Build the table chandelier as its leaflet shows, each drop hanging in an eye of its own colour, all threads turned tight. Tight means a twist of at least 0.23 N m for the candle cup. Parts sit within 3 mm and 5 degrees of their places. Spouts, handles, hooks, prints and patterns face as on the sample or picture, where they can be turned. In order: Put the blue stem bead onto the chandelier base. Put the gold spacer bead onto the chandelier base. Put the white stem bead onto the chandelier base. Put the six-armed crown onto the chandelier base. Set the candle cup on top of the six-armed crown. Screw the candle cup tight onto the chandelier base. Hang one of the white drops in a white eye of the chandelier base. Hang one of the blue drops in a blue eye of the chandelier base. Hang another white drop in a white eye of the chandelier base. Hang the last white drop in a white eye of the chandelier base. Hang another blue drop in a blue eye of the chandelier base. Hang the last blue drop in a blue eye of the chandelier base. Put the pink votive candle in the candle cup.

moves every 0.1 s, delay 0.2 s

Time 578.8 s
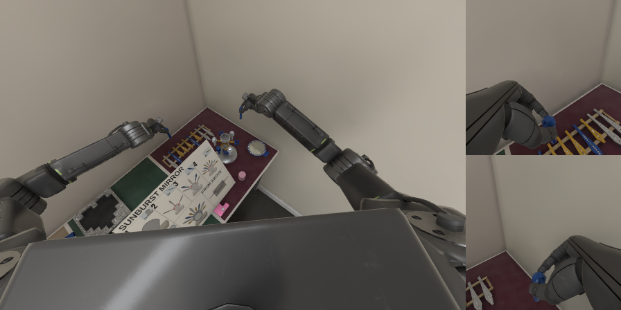C561 R511621374444582513523500597007t513525604i513553606m505537556r492535550l482534545e581597289 L426635356538587531564500423006t513473605i513445605m505463555r492465549l482466545e384578262 E495561

R497513488500505500500
R492515474500510500500
R488514460500515500500
R489520453500519500500
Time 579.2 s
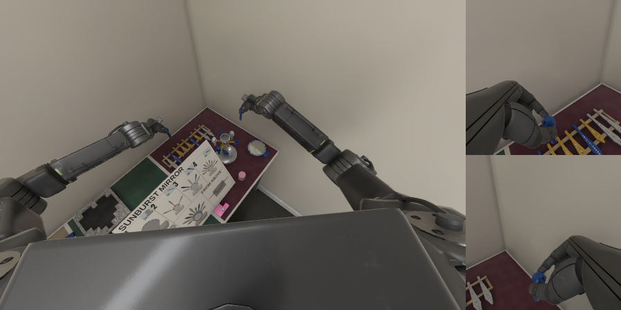C561 R510623373444582514525500597007t513525604i513553606m505537556r492535550l482534545e580598288 L426635356538587531564500423006t513473605i513445605m505463555r492465549l482466545e384578262 E495561

R491530453501521500500t501507498i501493498
R495533461501518500500t501508498i501492498r500500499l500500499
R497530472500514500500t501509497i501491497m500501499r500500498e489518476
R499520483t501508498i501492498m500501498l500500498
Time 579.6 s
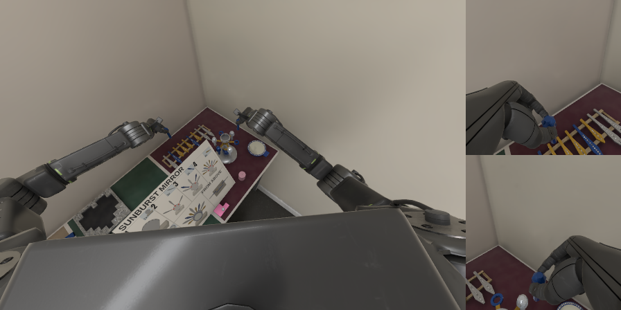C561 R507629361448582523541500591007t513525604i513553606m505537556r492535550l482534545e577606279 L426635356538587531564500423006t513473605i513445605m505463555r492465549l482466545e384578262 E495561

Rt500505499i500494499m500500499l500500499
Rr500500501l500500501
Ri501494498m500500501
hold
